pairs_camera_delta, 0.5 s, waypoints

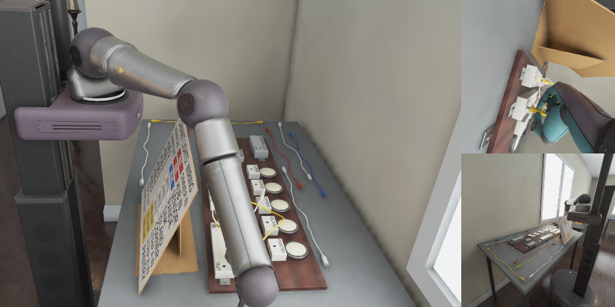R 60 244 956, 51 15 85, -78 -34 53, 1, tips 17 35 106, 18 56 108, 7 45 64, -10 43 57, -21 41 52. Base. Camera 1510, 6 -89 -46

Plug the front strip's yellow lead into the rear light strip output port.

position x=+0 y=+4 z=+2 grip=-1 thumb thumb_x=+4 thumb_y=+23 thumb_z=-15 index index_x=+5 index_y=-21 index_z=-15 middle middle_x=+0 middle_y=+0 middle_z=+0 ring ring_x=+0 ring_y=+0 ring_z=+0 little little_x=+0 little_y=+0 little_z=-1
